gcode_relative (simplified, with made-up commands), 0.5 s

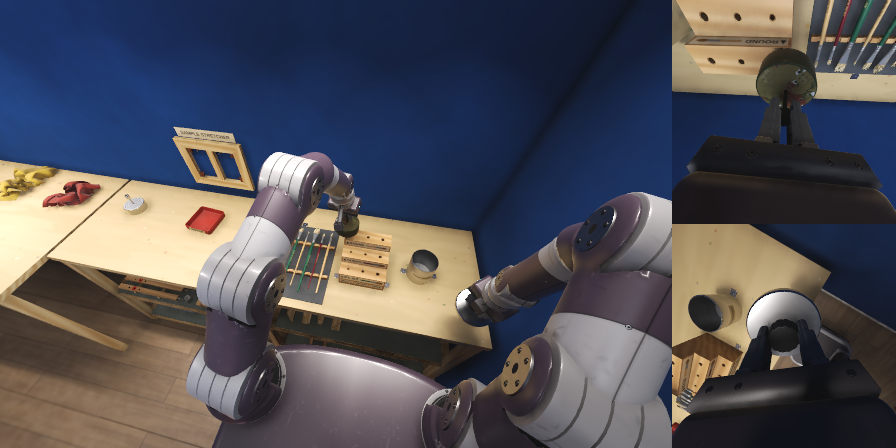R 361 -306 975, 24 -9 -97, -78 -62 -13, 38. L 597 97 997, 37 -7 -93, 17 98 -1, 15. Base. Head 12 50. Camera 18 15 1643, 63 14 -77, 21 -98 0

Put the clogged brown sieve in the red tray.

T1 G91 G1 X-0.2 Y-1.9 Z-0.2 A0.0 B0.0 C0.0 S0.4
T2 G91 G1 X0.0 Y-1.0 Z0.1 A0.0 B0.0 C0.0 S0.0
M100 (base) -0.1 20.7 0.0
